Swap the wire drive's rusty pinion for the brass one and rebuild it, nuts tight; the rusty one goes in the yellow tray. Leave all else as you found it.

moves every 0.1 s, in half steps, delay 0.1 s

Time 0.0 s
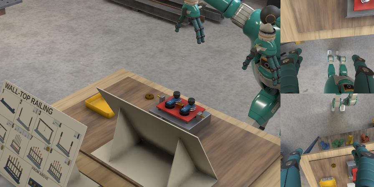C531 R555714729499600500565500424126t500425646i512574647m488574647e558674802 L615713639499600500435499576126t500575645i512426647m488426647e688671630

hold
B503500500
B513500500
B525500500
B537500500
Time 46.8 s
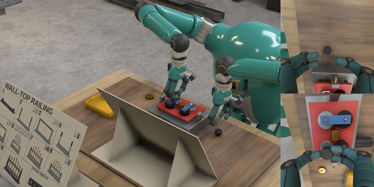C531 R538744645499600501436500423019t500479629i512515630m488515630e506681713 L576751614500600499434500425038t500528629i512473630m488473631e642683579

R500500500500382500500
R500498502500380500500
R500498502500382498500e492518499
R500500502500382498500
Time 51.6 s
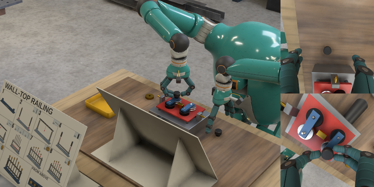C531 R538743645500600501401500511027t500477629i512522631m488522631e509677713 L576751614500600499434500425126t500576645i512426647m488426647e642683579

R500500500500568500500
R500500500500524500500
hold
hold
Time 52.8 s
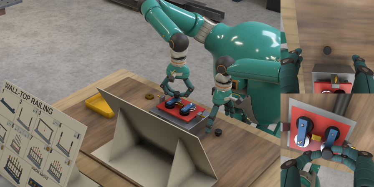C531 R538743645501600501404501528020t500479629i512517630m488516630e510675714 L576751614500600499434500425126t500576645i512426647m488426647e642683579

R500500500500384500500
R500498500500382500500t500508497i500494498m500494498e490522495
R500498500500382498500
R500498500500380498500e492518497
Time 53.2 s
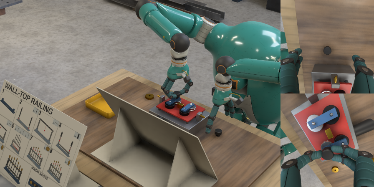C531 R538743645500600501416500446018t500481629i512517630m488516630e507679713 L576751614500600499434500425126t500576645i512426647m488426647e642683579

R500500498498380500500
R500500498498382500500
R500500498500382498500e492520497
R500500498500382500500
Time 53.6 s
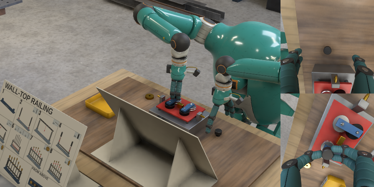C531 R538743645499600500491500400018t500481629i512516630m488516630e505685712 L576751614500600499434500425126t500576645i512426647m488426647e642683579

R500500498500382500500
R502500500500382500500e494518497
R502500500500382500500
R502500500500382500500
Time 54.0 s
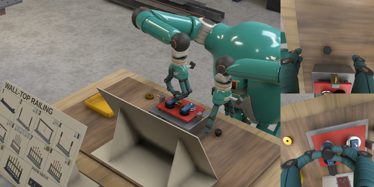C531 R538743645499600499572500431018t500481629i512516630m488516630e504689712 L576751614500600499434500425126t500576645i512426647m488426647e642683579

R502500500500380498500e497518494
R502500500500380500500
R502500500500382500500
R502498500500382500500e496518496
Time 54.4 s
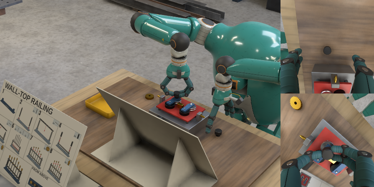C531 R538743645500600498599501513018t500481629i512516630m488516630e502693711 L576751614500600499434500425126t500576645i512426647m488426647e642683579

R502498500500380500500
R500500502500380500500e498510498
R500500502500382500500
R500498502500384500500
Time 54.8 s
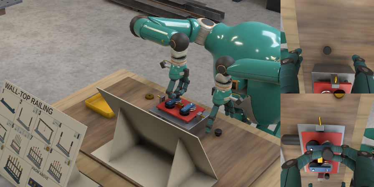C531 R538743645501600499551501586018t500481629i512516630m488516631e502697710 L576751614500600499434500425126t500576645i512426647m488426647e642683579

R500498502500382500500
R500500500500390500500e501512492
R500500500500432500500
R498498502500476500500
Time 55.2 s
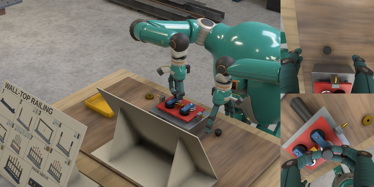C531 R538743645501600500472500596018t500481629i512516630m488516631e501701709 L576751614500600499434500425126t500576645i512426647m488426647e642683579

R498500502500496500500
hold
Rt500505498i500495498m500495498
R498500500500504500500t500502499i500498499m500498499
R498500500500510500500t500499500i500501500m500501500
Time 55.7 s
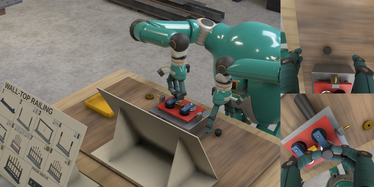C531 R538743645501600500467500594018t500481629i512516630m488516631e501701709 L576751614500600499434500425126t500576645i512426647m488426647e642683579

R498500500500522500500t500498500i500502500m500502500
R498500500500538500500t500497500i500504500m500503500
R500500500500572500500t500497500i500504500m500504500
R500500500500602500500e501484506
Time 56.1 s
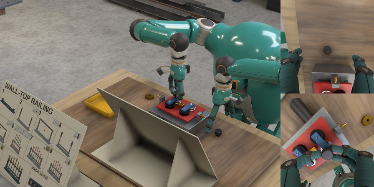C531 R538743645501600500483500599023t500478630i512518631m488518631e501701709 L576751614500600499434500425126t500576645i512426647m488426647e642683579

R500500500500614500500
R500500502500618502500i500501500e503476506
R500500502500618502500t500501500m500501500
R500498500500618500500t500501500
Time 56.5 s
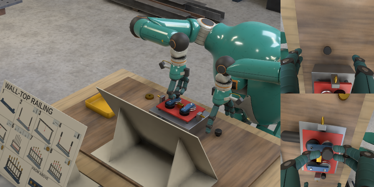C531 R538743645501600499552501585028t500476629i512521631m488521631e502697710 L576751614500600499434500425126t500576645i512426647m488426647e642683579

R500500500500618500500
R500500500500618500500e506478503
R502500500500618500500
R500500500500618500500
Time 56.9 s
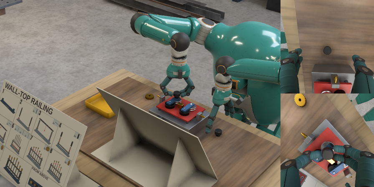C531 R538743645499600499599501513027t500477629i512522631m488522631e502693711 L576751614500600499434500425126t500576645i512426647m488426647e642683579

R500500500500618500500e506480503
R500500500500620500500
R500500500500620500500e508478503
R500502500500618500500
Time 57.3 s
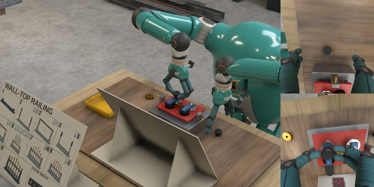C531 R538743645499600500563500423027t500477629i512522631m488522631e504689712 L576751614500600499434500425126t500576645i512426647m488426647e642682579

R500498500500618500500
R500498500500618500500e510476501
R500500500502618500500
R500500500500618500500
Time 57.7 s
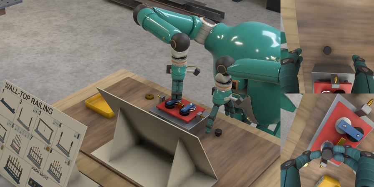C531 R538743645499600501479500402027t500477629i512522631m488522631e505684712 L576751614500600499434500425126t500576645i512426647m488426647e642683579

R500502500500618500500e510478503
R500500500500618502500
R500498500502620500500
R500500500500618500500e512476505
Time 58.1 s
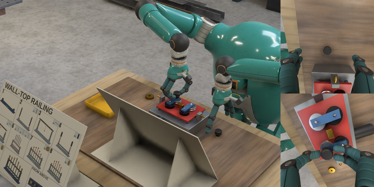C531 R538743645500600501416500446027t500477629i512522631m488522631e507679713 L576751614500600499434500425126t500576645i512426647m488426647e642683579

R500500500500618500500
R500500500502610500500
R500500500502568500500
R500500500500522502500
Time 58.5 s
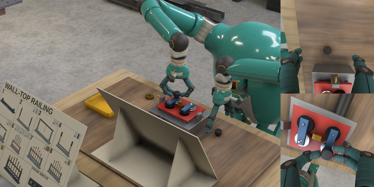C531 R538743645501600501409501541027t500477629i512522631m488522631e510675714 L576751614500600499434500425126t500576645i512426647m488426647e642683579

hold
R500500500500500500500
Rt500504500i500496500m500495500
Rt500505500i500495500
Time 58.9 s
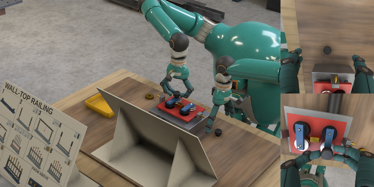C531 R538743645501600501413500550027t500477629i512522631m488522631e510674714 L576751614500600499434500425126t500576645i512426647m488426647e642683579

R500500500500498500500t500502500i500495500m500495500
R500500500500496500500t500499500i500495500m500494500e502494502
R498500500500492500500t500499499i500499499m500499499
R500500500500480500500t500503498i500498498m500498498
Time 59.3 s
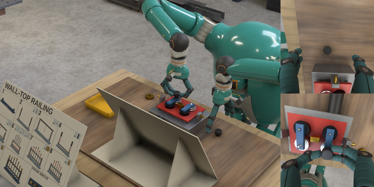C531 R538743645501600501412500548021t500478630i512517631m488516632e510674714 L576751614500600499434500425126t500576645i512426647m488426647e642683579

R500500500500462500500t500507496i500497497m500497497
R500500500500430500500t500506497i500497498
R500498500498398498500t500506498i500496499m500496498e490520497
R500498500498384498500
